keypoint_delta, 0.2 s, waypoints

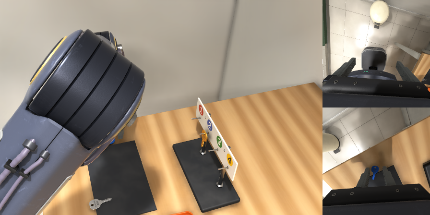R -101 605 541, 4 100 2, 99 -4 -10, 34. L -615 361 428, 0 100 0, 90 0 43, 110. Camera 633, 2 70 72, 100 -2 0

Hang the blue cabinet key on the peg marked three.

R506505503487498494488503499 L500500500499500500499500500
